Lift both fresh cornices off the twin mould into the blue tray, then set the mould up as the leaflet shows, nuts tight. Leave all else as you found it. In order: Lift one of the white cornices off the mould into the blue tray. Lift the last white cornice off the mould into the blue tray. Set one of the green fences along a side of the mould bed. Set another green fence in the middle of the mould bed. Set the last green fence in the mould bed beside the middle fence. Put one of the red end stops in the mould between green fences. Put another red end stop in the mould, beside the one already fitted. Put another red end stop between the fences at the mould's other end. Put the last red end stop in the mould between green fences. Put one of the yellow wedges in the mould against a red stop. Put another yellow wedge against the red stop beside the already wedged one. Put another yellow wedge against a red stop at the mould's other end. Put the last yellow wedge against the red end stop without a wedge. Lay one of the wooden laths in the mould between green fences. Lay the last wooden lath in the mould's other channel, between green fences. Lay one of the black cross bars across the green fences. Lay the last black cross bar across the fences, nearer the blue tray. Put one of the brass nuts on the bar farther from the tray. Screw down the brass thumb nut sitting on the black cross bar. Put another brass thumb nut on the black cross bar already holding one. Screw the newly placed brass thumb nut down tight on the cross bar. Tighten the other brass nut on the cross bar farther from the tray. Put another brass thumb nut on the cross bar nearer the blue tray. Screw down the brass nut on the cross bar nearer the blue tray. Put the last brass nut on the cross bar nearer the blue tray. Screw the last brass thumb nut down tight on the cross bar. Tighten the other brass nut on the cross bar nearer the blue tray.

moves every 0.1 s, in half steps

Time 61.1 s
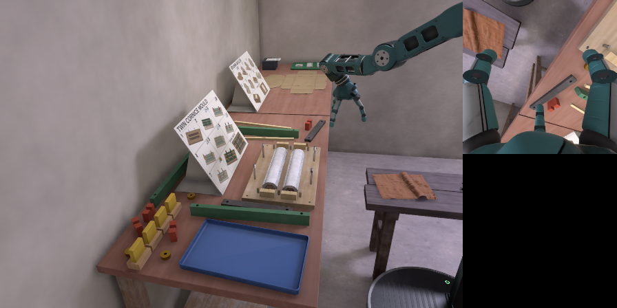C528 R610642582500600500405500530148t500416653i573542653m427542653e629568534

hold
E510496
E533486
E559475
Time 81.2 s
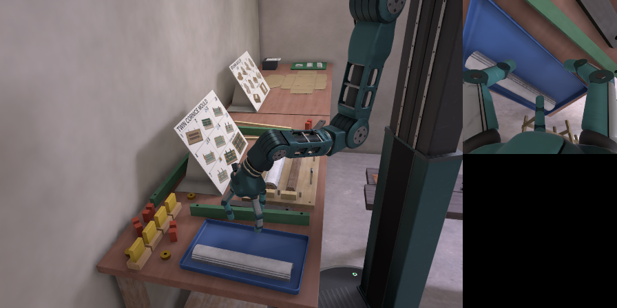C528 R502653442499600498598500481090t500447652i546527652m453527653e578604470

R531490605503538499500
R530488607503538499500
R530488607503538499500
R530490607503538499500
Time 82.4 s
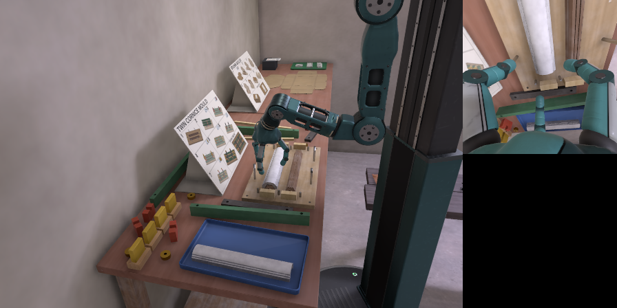C528 R522649508500600499551499414090t500447652i546527652m453527653e592605474

R527526604503536499500
R525530594503534499500
R522532580503528499500
R512528555502520501500
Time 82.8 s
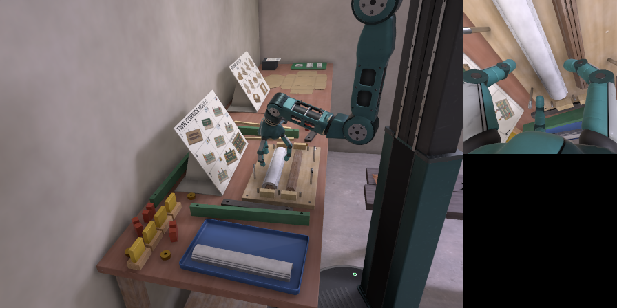C528 R527654527500600499529499404090t500447652i546527652m453527653e588605476

R508518529502510501500
R502508512
hold
hold
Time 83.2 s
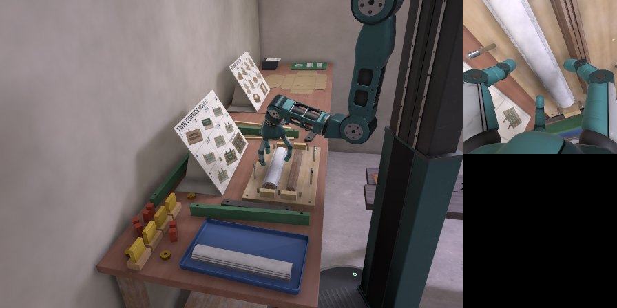C528 R528657531500600500525500403090t500447652i546527652m453527653e587605477

hold
hold
R501504498
R501510498
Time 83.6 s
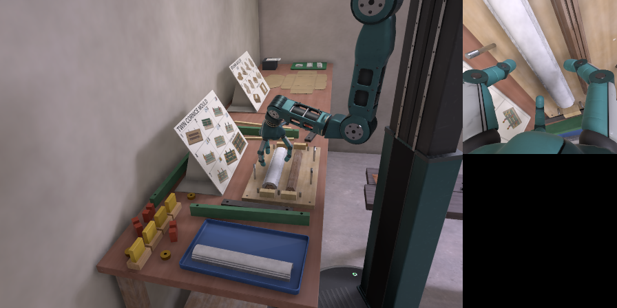C528 R528657531500600500525500403090t500447652i546527652m453527653e587605477

R499520497
R499530497
R498536499
R500536500
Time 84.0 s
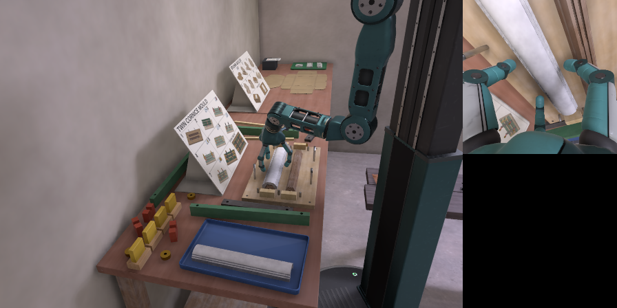C528 R528664531500600500525500403090t500447652i546527652m453527653e587605476

R500526500
R500514500
R500506500
hold
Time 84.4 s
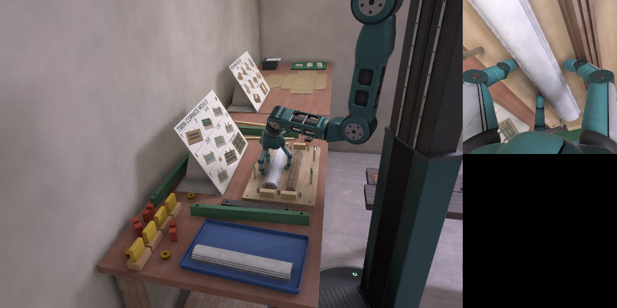C528 R528667531500600500525500403090t500447652i546527652m453527653e587605477

hold
Rt500511500i499499500m508495500
Ri486492500m511494500
Ri486492499m516491498
Ri486492499m516491497
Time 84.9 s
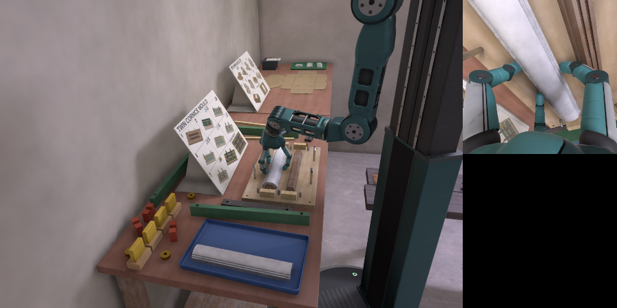C528 R528666531500600500525500403072t500456652i539523653m463522652e587605477

Rt500503501i486492499m515491497
R500500500t500504500i486492498
Rt500505500i485491498m512493498
R500502500500500500500t500505499i484490496m510494498
Rm508495498
Rm506497499
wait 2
R500498500
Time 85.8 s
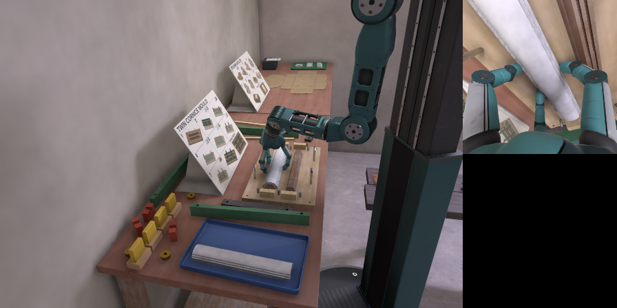C528 R528666531500600500525500403069t500458653i539523653m465520653e587605477

R500492500
R500478500
R500464500
R499454497
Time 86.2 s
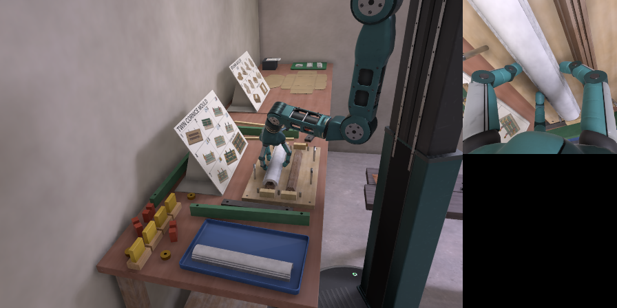C528 R528663531500600500525500403069t500458653i539523653m464521653e587605476

R498450495500498500500
R493450484500494500500
R490450470500488500500
R487454452500480500500
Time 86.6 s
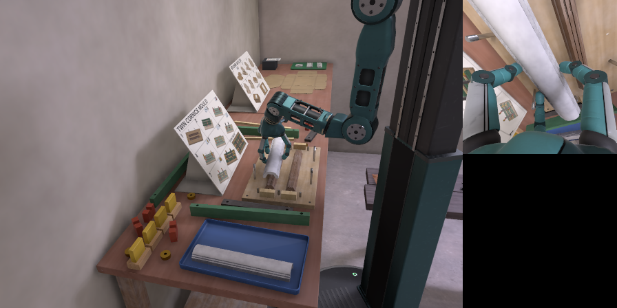C528 R527652526500600500530500405069t500458653i539523653m464521653e588605476

R482458437500472500500
R479472423498466499500
R476484415498464499500
R476494410498462499500
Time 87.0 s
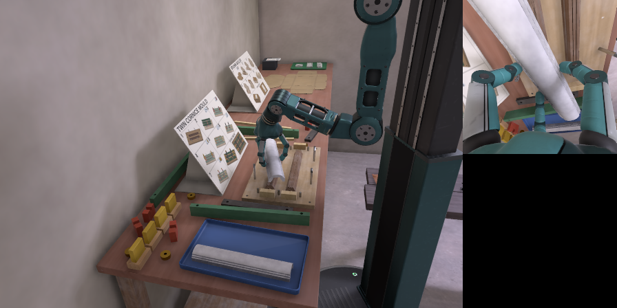C528 R522647510500600500552500415069t500458653i539523653m464521653e591605474

R474498410500462500500
R473500412500462500500
R475500412498462499500
R476500410497462501500
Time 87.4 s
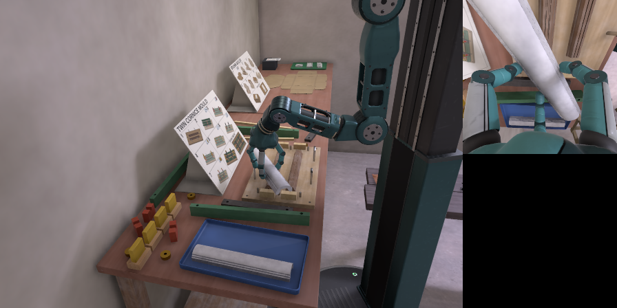C528 R517647492500600501574500432069t500458653i539523653m464521653e594604475

R474500410497460501500
R474504410498462499500
R474508410500462500500
R474516410500462500500
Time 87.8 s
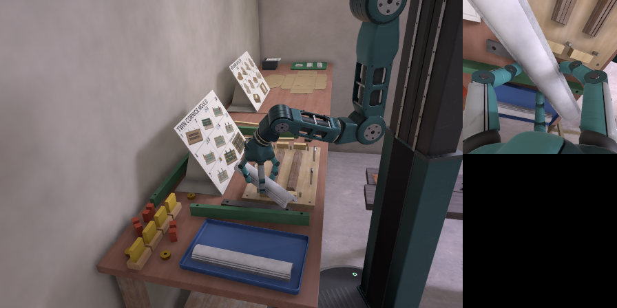C528 R512648473500600501589500455069t500458653i539523653m464521653e591605475

R476520410497462501500
R475522412497462501500
R473522412498462499500
R474524410498462499500
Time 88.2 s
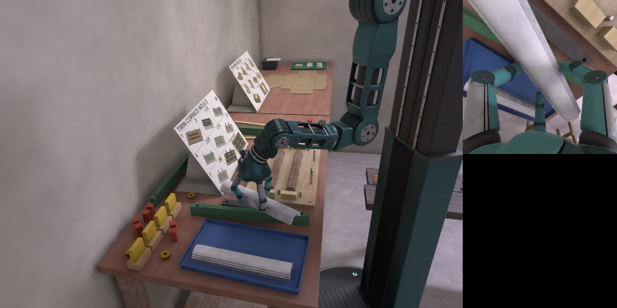C528 R506653454500600501598500481069t500458653i539523653m464521653e586605474

R474524410497462501500
R475524412499462502500
R477524413500462500500
R479526425500466500500
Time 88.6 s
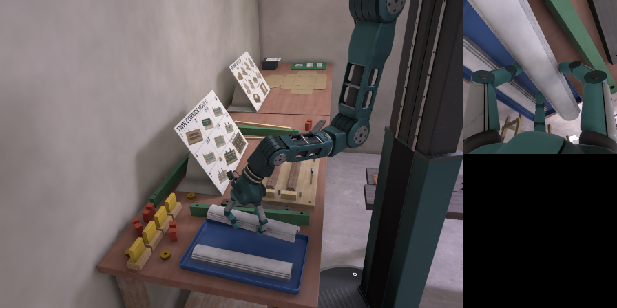C528 R501659436500600501600500509069t500458653i539523653m464521653e578604469

R483526439498474499500
R489520463497484501500
R496512483
R500504496499498502500
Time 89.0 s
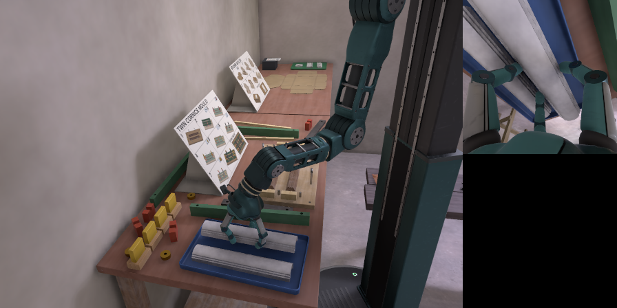C528 R499663429500600500598500519069t500458653i539523653m464521653e573603466

hold
R499496502500500500500
hold
hold
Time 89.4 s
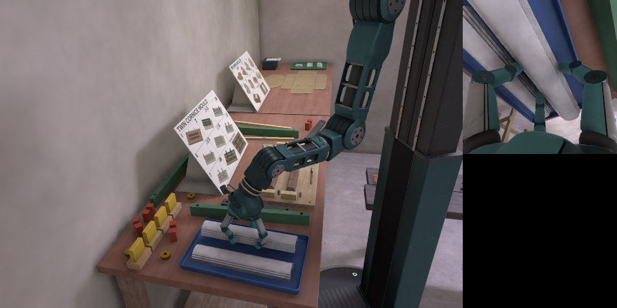C528 R499663429500600500598500519069t500458653i539523653m464521653e573603466

hold
hold
R502500501498500499500
R502502501
R502506501498500499500
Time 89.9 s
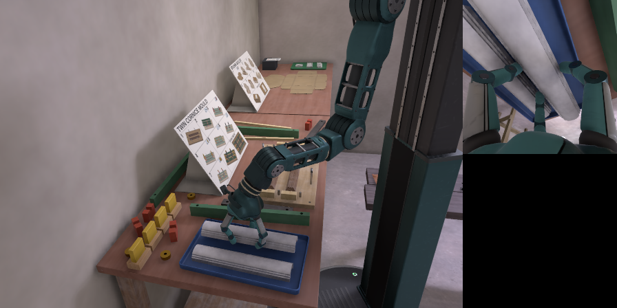C528 R499663429500600499598500519069t500458653i539523653m464521653e574603466

R500508500
R502512501
R500516500
R500518500
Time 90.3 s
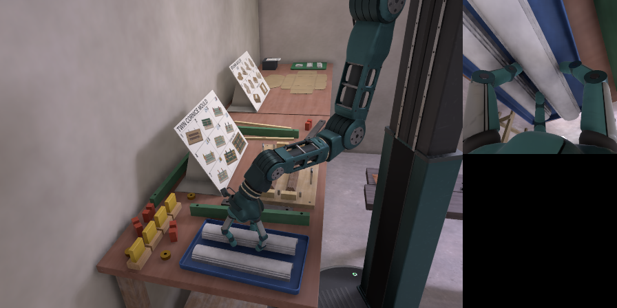C528 R499666429500600499598500519069t500458653i539523653m464521653e574603466

R500516500
R500512500
R500506500
hold
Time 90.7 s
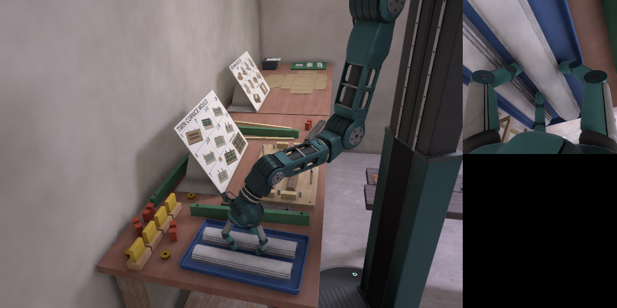C528 R499669429500600499598500519069t500458653i539523653m464521653e573603466

hold
Rt500489500i504503500m490506500
Rt500477499i507504500m485509500
Rt500475499i510506500m483510501
R502502501t500484498i507504500m488507499
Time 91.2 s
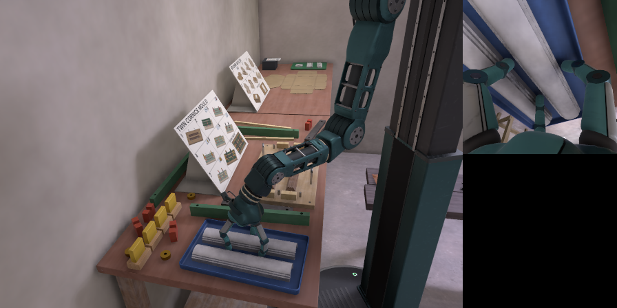C528 R499669429500600499598500519095t500440652i545526653m452528653e573603466

Rt500501500i500500499m499501500
Rt500513500i496498500m504497499
Rt500514501m506497500
Rt500507500
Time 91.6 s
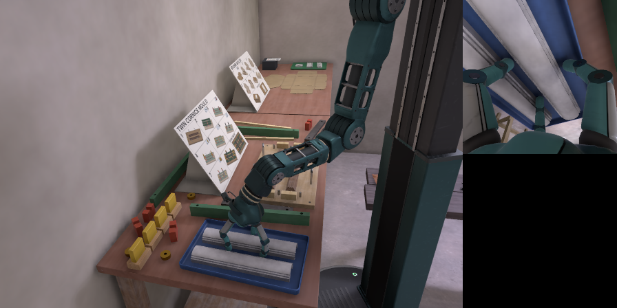C528 R499669429500600499598500519091t500446652i544526653m452528653e573603466

Ri499499500
Rt500499500
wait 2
R500496500
R500492500
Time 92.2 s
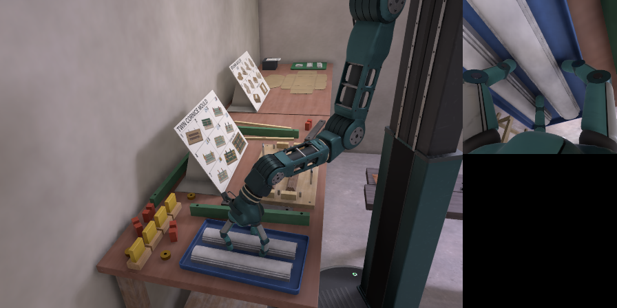C528 R499669429500600499598500519088t500447652i543525653m453527653e573603466

R500482500
R500472500
R500462500
R500460500
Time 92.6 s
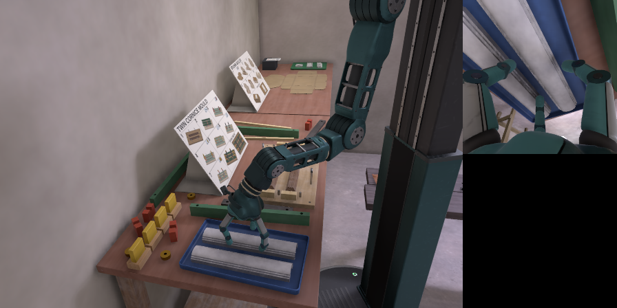C528 R499663429500600499598500519088t500447652i543525653m453527653e574603466

R500462500
R500466500
R500476500
R500486500
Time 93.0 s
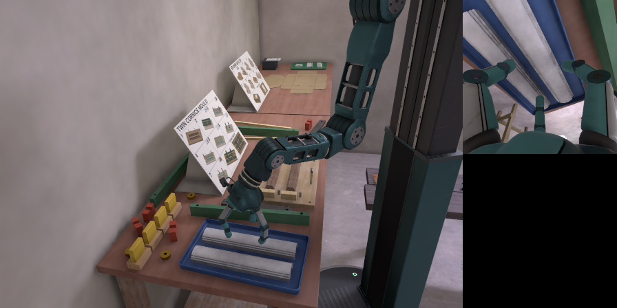C528 R499657429500600499598500519088t500447652i543525653m453527653e574603466

R500494500
hold
hold
hold
R500500504498502499500t500506500i496497499m505497499
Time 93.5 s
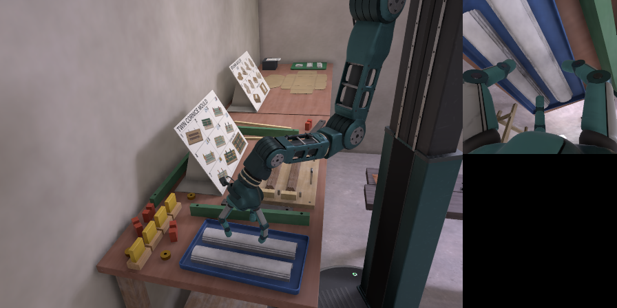C528 R499656429500600499598500519088t500447652i543525653m453527653e574603466

R501500509498508499500t500511500m509495499
R501498520500516500500t500512500i496497500m510494500
R501496530502524501500t500505500i496498500m504498500
R501498541502532501500t500504500i496498500m504498500
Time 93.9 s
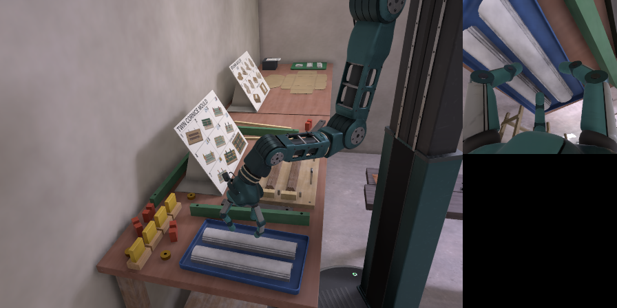C528 R499656433500600498600500509071t500458652i539522652m462522652e575603467

R501498546500536500500t500501500i499499500m501499500
R501498546500536500500t500509498i491495498m510494498
R502498544503536499500t500501500i498499500m501499500
R502502544503538499500t500507499i491495498m509495498
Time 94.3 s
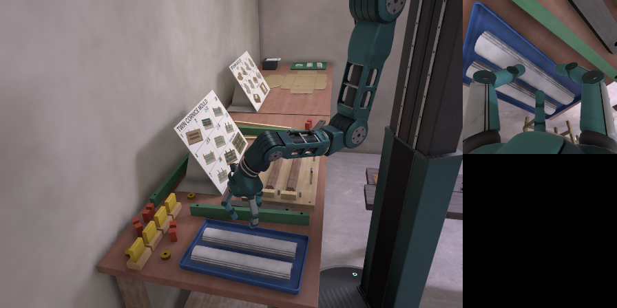C528 R500655442500600499599500483058t500463651i533519651m468519651e576603469

R501502546503538499500t500497501i502501501m497502501
R501504546502536501500
R501504546502536501500
R501506546500536500500
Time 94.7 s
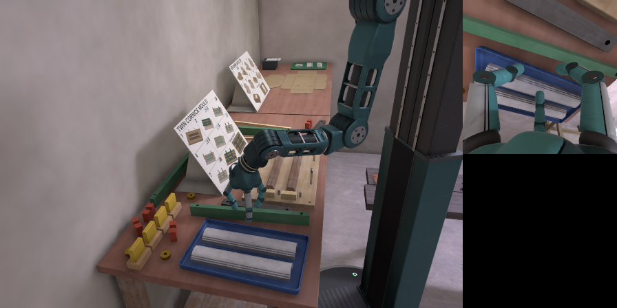C528 R500656452500600499590500457062t500461652i534520652m466520652e577604470

R500508543501536498500t500499500
R501508541503534499500
R500506537502530501500
R501506524502520501500
